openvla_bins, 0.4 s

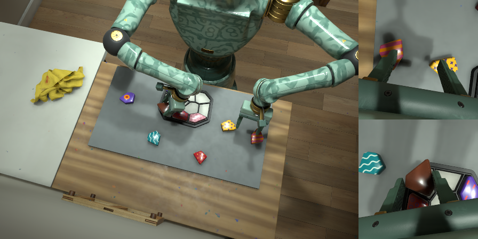R -56 -52 1084, -45 34 83, -11 -94 33, 49. L 275 35 1040, -11 64 76, -94 -32 13, 71. Base. Camera 1097, -3 -32 -95

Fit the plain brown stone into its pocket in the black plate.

136 128 135 129 133 146 102 164 143 135 134 114 79 165 128 128 128
